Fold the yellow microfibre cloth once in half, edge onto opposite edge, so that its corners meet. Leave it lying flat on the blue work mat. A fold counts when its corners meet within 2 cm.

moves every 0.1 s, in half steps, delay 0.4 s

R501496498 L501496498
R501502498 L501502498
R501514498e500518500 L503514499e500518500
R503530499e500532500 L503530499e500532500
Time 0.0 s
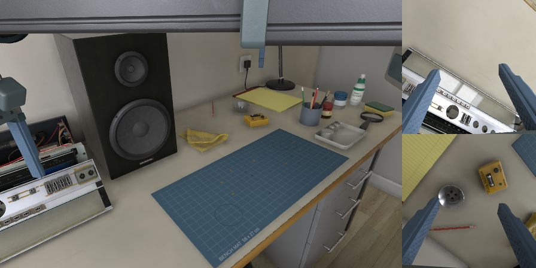C529 R562559498500600500481500402080e574496475 L436559315500600500481500402080e461496311

R503544499e500542500 L501544498e500542500
R501554498e500544500 L501554498e500544500
R501554498e500544500 L501554498e500544500
R501552498e500542500 L503552499e500542500
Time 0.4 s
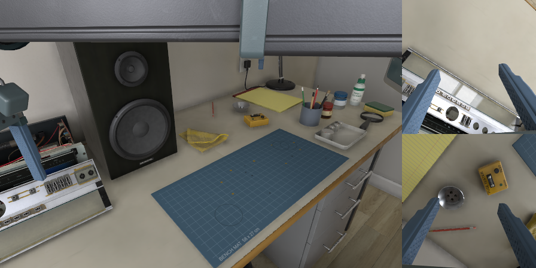C529 R562562498500600500481500402080e574498475 L436562316500600499481499402080e461498311

R503552499e500542500 L503552499e500542500
R503548499e500544500 L503548499e500544500
R501534498e500538500 L501536498e500538500
R501514498
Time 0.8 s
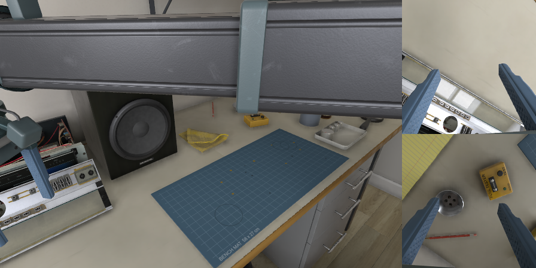C529 R562572498500600500481500402080e574508475 L436572316500600499481499402080e461508311

hold
hold
hold
hold
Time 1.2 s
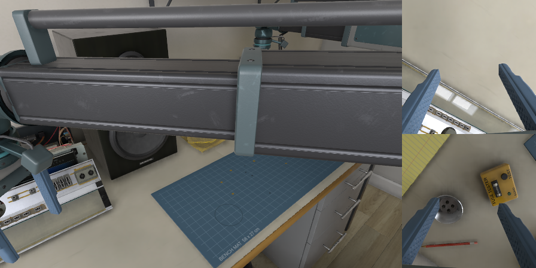C529 R562580498500600500481500402080e574517475 L436580316500600499481499402080e461517311

R493498491 L511498509501500503500
R482498480500498500500 L526498521505500504500
R465496464 L546496541508500508500
R451496452500496500500 L563494556511498509500
R442496446 L574494567513498512500
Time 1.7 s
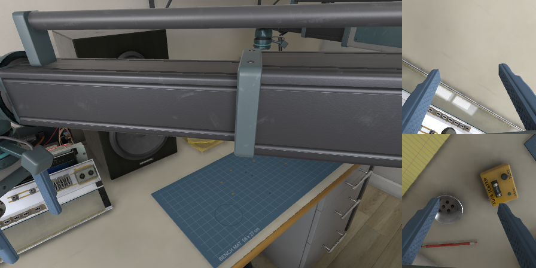C529 R562580498500600500481500402080e574518475 L436580316500600500481499402080e461518311

R439496444500496500500 L577494571513498512500
R439496443500494500500 L577492571513500512500
R439496443499494502500 L575490570513500512500
R439496443499496502500 L577490571513498512500
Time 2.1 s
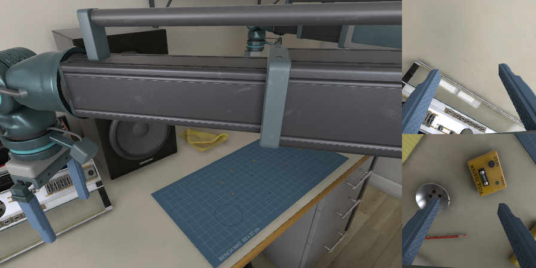C529 R555580491501600500483500401080e568518469 L445580324495600505482504402080e473518316

R439496443500496500500 L577488571513498510500
R437496442500496500500 L577486571515498511500
R439496444499496502500 L575486570514500512500
R440496445499494502500 L575484570513500512500
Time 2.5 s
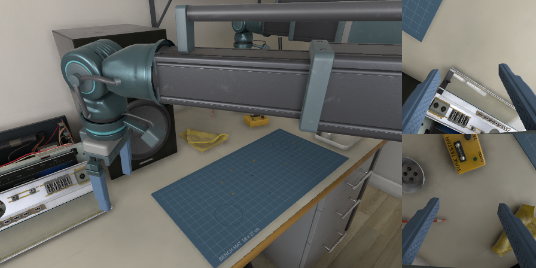C529 R539581478501600500487500401080e557518459 L464579342485598515482512402080e495518323

R439496443 L575484570513498512500
R437496442500496500500 L577482571513498510500
R439496443500494500500 L576482568515500511500
R441498443499494502500 L576480568514500512500
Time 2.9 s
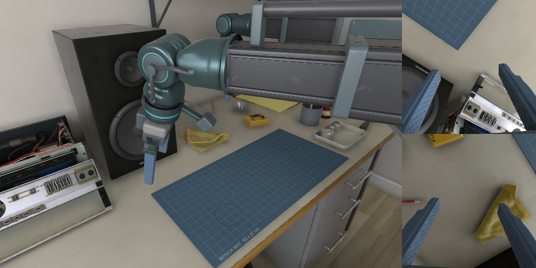C529 R527581467501600500489500401080e545518449 L478577356477595523482519404080e515518331

R441496443499496502500 L576480568513500512500
R440496445500496500500 L574478567513500510500
R445496449500496500500 L566480560513500510500
R460498462 L551484545510500508500
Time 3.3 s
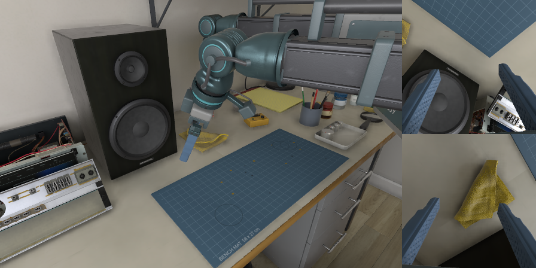C529 R511581453501600501494501400080e533518439 L497574374468589533481528406080e535518338

R476498475499498502500 L533488529507500505500
R490496487 L516494513
L506496502
hold
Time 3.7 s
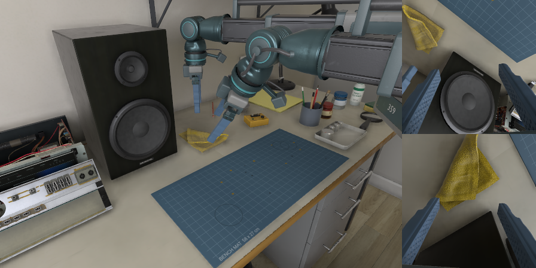C529 R498580442501600501497501400080e521518430 L512570388461583540479534409080e553518344

hold
hold
hold
hold
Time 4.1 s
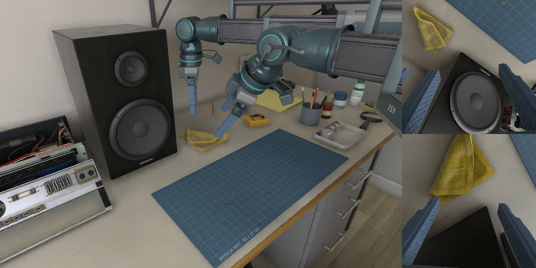C529 R496580440500600500498500400080e518518427 L515569390460582542478536409080e557518346

L503496497
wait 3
R501500498 L503500499
R501510498e498514499 L503510499e500514500
R501524498e498528499 L501526498e500528500
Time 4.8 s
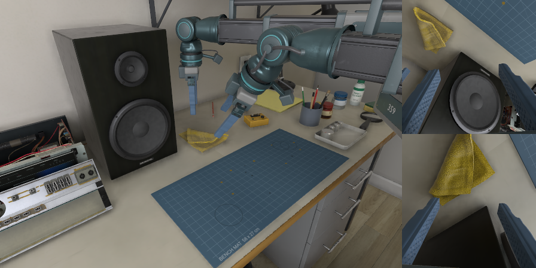C529 R496580440500600500498500400080e518518427 L515569390460581542478536409080e558518346

R501540498e500538500 L501540498e499538502
R503550499e500544500 L501550498e496544505
R503552499e500544500 L503552499e496544505
R503554499e500544500 L503552499e496544505
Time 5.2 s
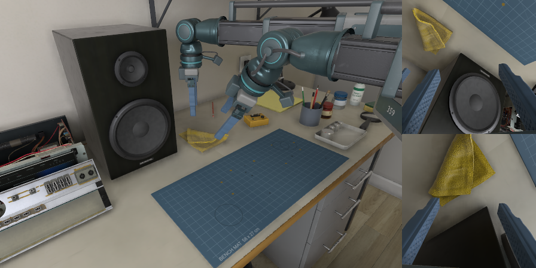C529 R496582440500600500498500400080e518519427 L515571390460582542478536409080e558519346

R501552498e498542499 L503548499e499542502
R501554498e498542499 L501548498e499542502
R501554498e498544499 L501548498e500544500
R503550499e500542500 L501546498e500542500
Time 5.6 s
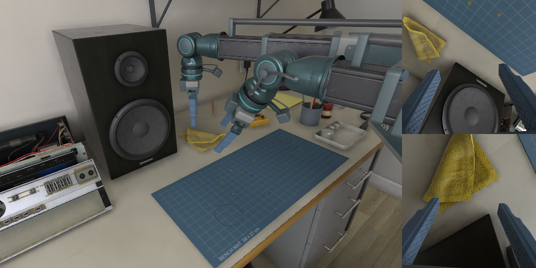C529 R496592440500600500498500400080e518528427 L515581390461583541478535409080e557528346

R503542499e500544500 L503536499e506544496
R501526498e500528500 L503520499e507528494
hold
hold
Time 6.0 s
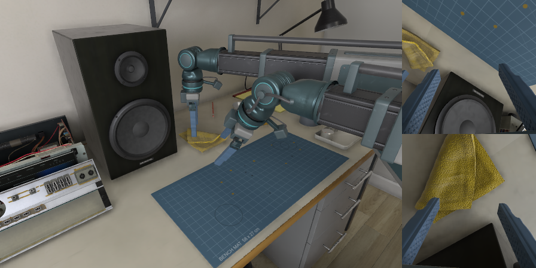C529 R496602440500600500498500400080e518538427 L515591390461583541479535409080e557538346

L501496498
hold
hold
R501496503500500500477
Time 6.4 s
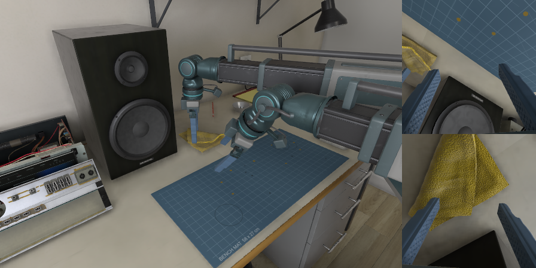C529 R496607440500600500498500400080e518544427 L515595390460581542478536409080e558544346

R500496506500502500460
R497496507500504500460
R498496506500502500460
hold
R502496501502500501462
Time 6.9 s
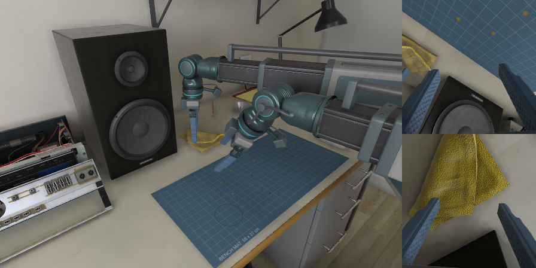C529 R496607440500600500498500400080e518544428 L515595390460582542478536409080e557544346

hold
R501496498
hold
hold
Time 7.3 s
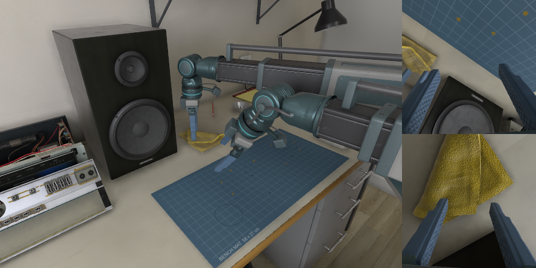C529 R495607442500600500496500400050e517544429 L515595390460582542478536409080e557544346

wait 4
R501498498 L503498499
R501500498 L503500499
R503502499 L501502498
R503502499 L501502498
R501502498 L501504498
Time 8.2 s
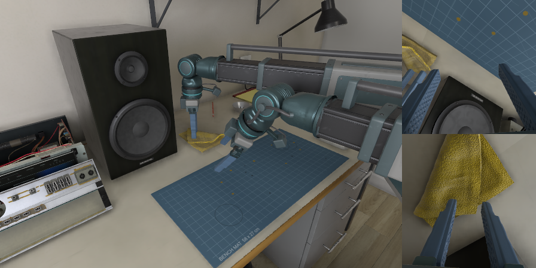C529 R495607442500600501496501400034e517544429 L515595390460582542478536409080e557544346

R501504498 L503504499
R501506498 L503506499
R503506499 L501506498
R503506499 L501506498
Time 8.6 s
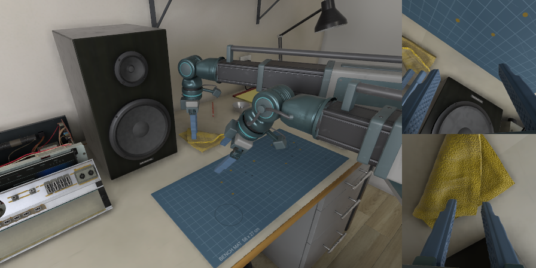C529 R495608442500600501496501400034e517545429 L515596390460582542478536409080e557545346

R501506498 L501506498
R501506498 L503506499
R501506498 L503508499
R503508499 L503508499
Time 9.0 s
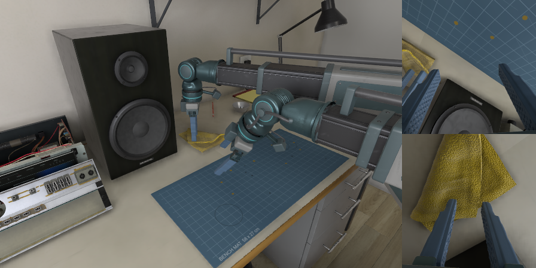C529 R495610442500600501496501400034e517547429 L515598390460582542478536409080e557547346

R503506499 L501506498
R502506501 L501506498
R500506500 L501506498
R501504498 L501506498
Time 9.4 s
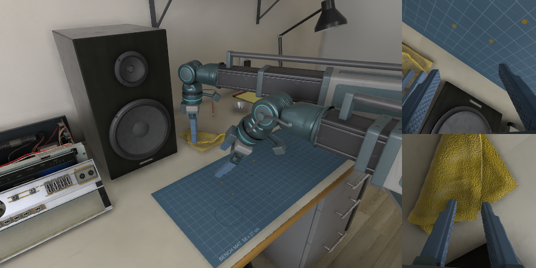C529 R495612442500600501496501400034e517549429 L515600390460582542478536409080e557549346

R501504498 L503504499
R501502498 L503502499
R501496498 L501496498
hold
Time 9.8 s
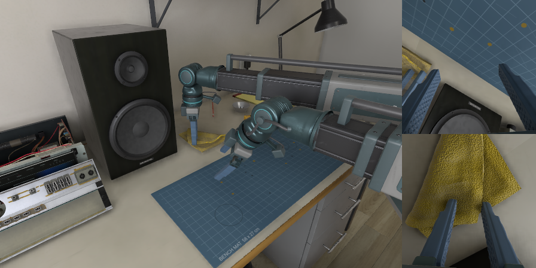C529 R495614442500600501496501400034e517551429 L515603390460582542478536409080e557551346

hold
hold
hold
hold
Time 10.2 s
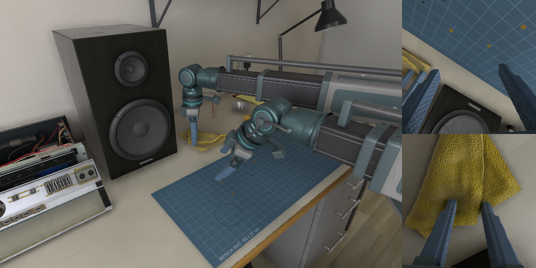C529 R495615442500600501496501400034e517552429 L515603390460581542478536409080e558552346

hold
R503500499 L501500498
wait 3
R502498501500500500497
R501498503
R501498503
R502498505
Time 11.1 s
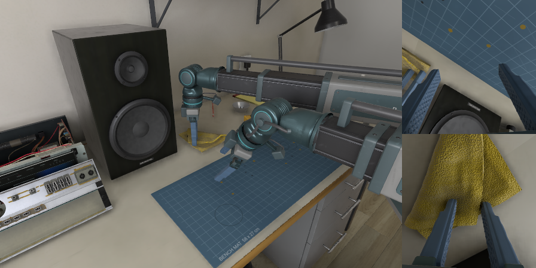C529 R495615442500600501496501400034e517552429 L515603390460581542478536409080e557552346

hold
R500498504498500499497
R500498504
R500498504500500500497
R502498505
R502498505500500500497
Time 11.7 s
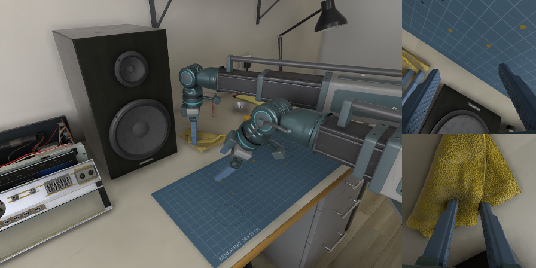C529 R495615443500600501496501400031e517552429 L515603390460581542478536409080e557552346

hold
R500498504500500500497
hold
R500498504500500500497
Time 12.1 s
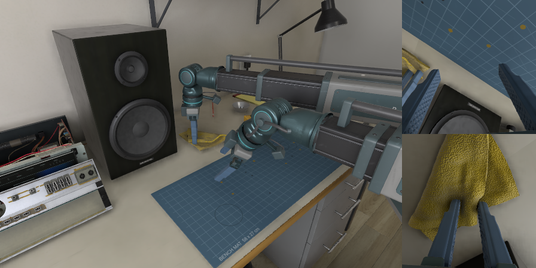C529 R495615444500600501496501400024e517552430 L515603390460581542478536409080e557552346

R502498505
R502498505500500500497
hold
R502498501500502500497
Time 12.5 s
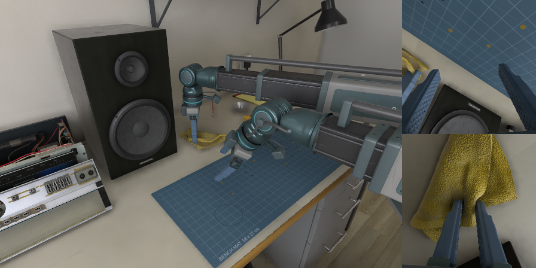C529 R495615444500600501496501400018e517552431 L515603390460581542478536409080e557552346

hold
R500498500500500500497
hold
hold
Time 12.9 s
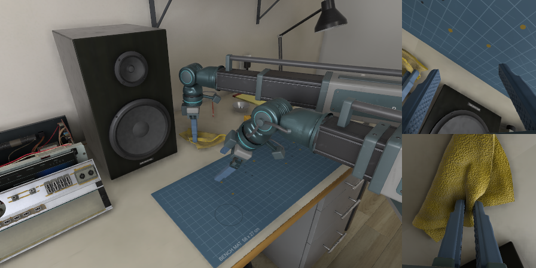C529 R495615445500600501497501400012e517552432 L515603390460581542478536409080e557552346

R501488498e501492503 L502490501e499492502
R501476498e501478503 L502476501e499478502
R501466498499500502508e501468503 L501466498e500468500
R503468499e501470503 L501468498e500470500
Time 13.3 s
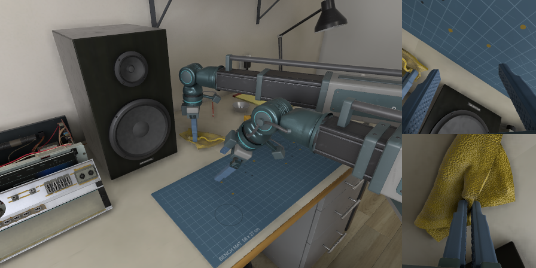C529 R495615445500600501496501400005e517552432 L515603390460581542478536409080e557552346

R502480501500500500500e499484502 L501480498e500484500
hold
hold
hold
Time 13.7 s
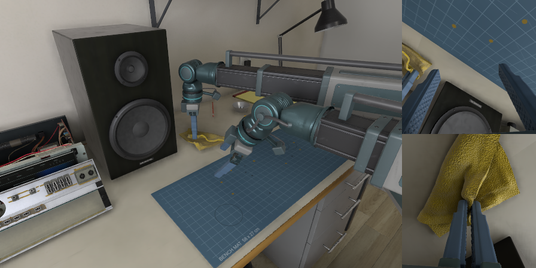C529 R495612445500600501496501400005e517548432 L515600390460582542478536409080e557548346

hold
hold
hold
R503496499494500504500
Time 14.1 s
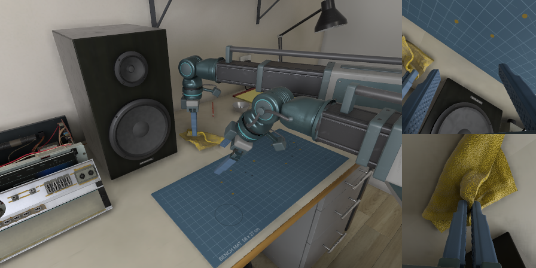C529 R495609446500600501496501400006e517546432 L515597390460582542478536409080e557546346

R503496499487500510500
R502492501479502513500
R504488502473504517500
R506484507471508518500
R507480509472510516500
R508478512473514513500
R511476515473520508500
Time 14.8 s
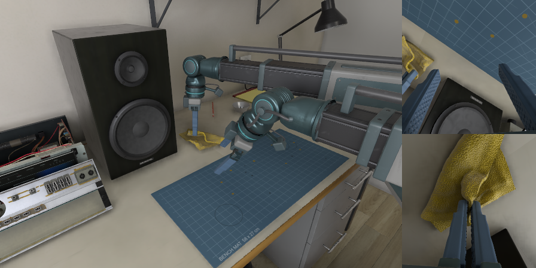C529 R495609446494599492496491400005e521546437 L515597390460581542478536409080e557546346

R514476519476524505500
R514478523480528502500
R516482524481530499500
R518486525485530494500
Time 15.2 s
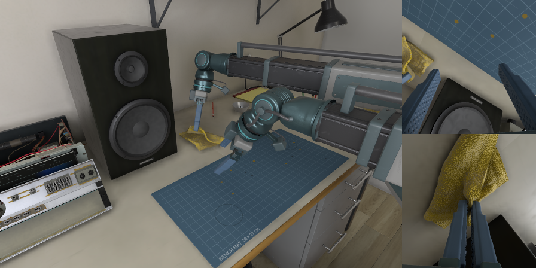C529 R497605448480594472490470405005e529546449 L515597390460582542478536409080e557546346

R517492527489530491500
R516496528492532488500
R517500527495530487500
R519504527497530486500
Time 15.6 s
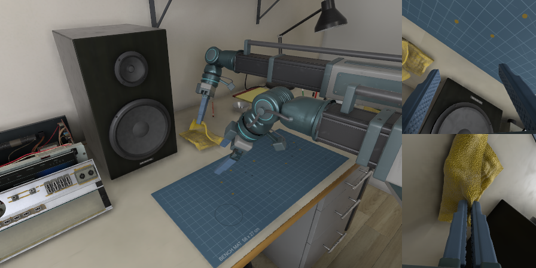C529 R499602452472588462475455414005e536546459 L515597390460582542478536409080e557546346

R519508527501530483500
R517510527503530482500
R515514526508528480500
R515516526513522479500
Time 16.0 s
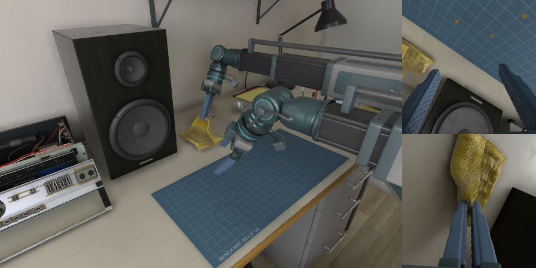C529 R503601459469587462453451427005e540546464 L515597390460582542478536409080e557546346

R513512521514514482500
R512508513512510487500
R506504507508504492500
hold
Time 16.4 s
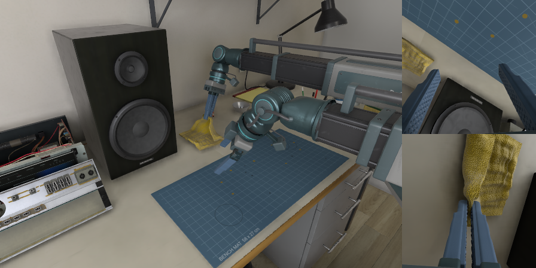C529 R507604466474592471429461441005e540546465 L515597390460582542478536409080e557546346

R501498498500500500500
hold
L503500499
R501506498e502510501 L503508499e500510500
